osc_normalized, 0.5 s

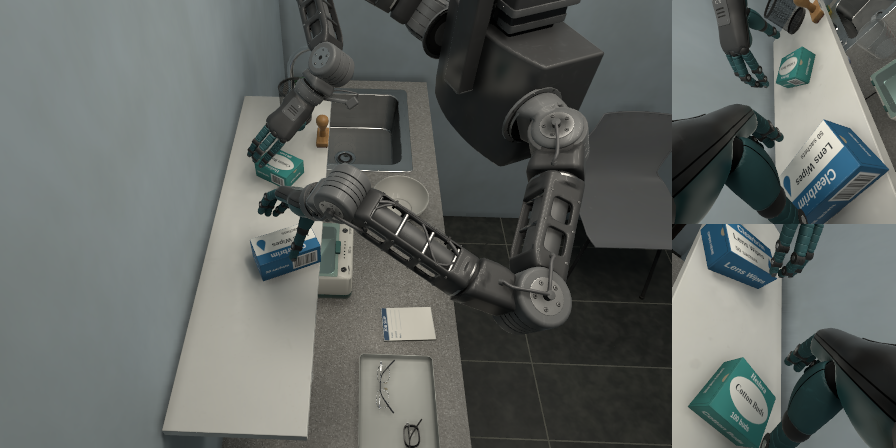R 501 -84 88, 28 -39 -88, 82 58 1, 96, tips 15 -12 123, 21 105 124, 4 106 125, -13 107 122. L 565 158 90, 46 1 -89, -1 100 0, 96, tips 15 12 123, 21 -105 124, 4 -106 125, -13 -107 122. Base. Camera 709 772 867, -24 -59 -77, -93 38 0

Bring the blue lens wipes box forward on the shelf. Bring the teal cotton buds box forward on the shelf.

[-0.024, 0.008, -0.343, 0.000, 0.000, 0.000, -0.72, 0.001, 0.053, 0.013, -0.001, -0.037, 0.008, 0.000, -0.026, 0.000, 0.000, -0.026, 0.000, -0.019, 0.001, -0.280, 0.000, -0.002, -0.015, -0.73, 0.001, -0.053, 0.012, 0.000, 0.037, 0.008, 0.000, 0.022, 0.000, 0.000, 0.026, 0.000, 0.000, 0.000, 0.000]
